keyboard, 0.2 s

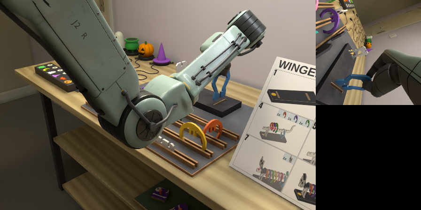R 194 321 891, 35 80 48, -57 -23 79, 0, tips 20 45 148, 23 63 150, 8 54 76, -14 52 67. Base. Camera 464, 0 44 90, 100 1 0

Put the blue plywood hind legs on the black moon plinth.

> d3 f4 s1 q1
